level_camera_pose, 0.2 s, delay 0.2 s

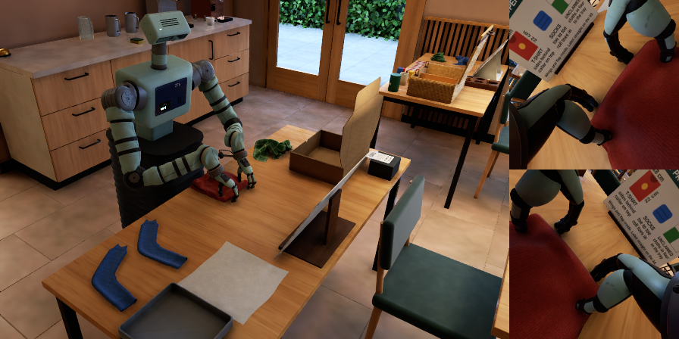R -90 954 1415, -7 100 5, 91 8 -40, 47, tips 13 9 105, 18 68 105, 4 69 105. L -21 954 1519, -7 100 5, -72 -9 69, 47, tips 12 -9 104, 18 -68 105, 4 -69 105. Base. Camera 968, 1 50 87, 100 -2 0
R477738604493600505591508460047t500500500i500500500m500500500 L495738630493600505428491569047t500500500i500500500m500500500 B500500500

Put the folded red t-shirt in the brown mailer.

R477739604494600504591507460035t500506500i500493500m500493500 L494739630493600504428492569034t501494500i500507500m500507500
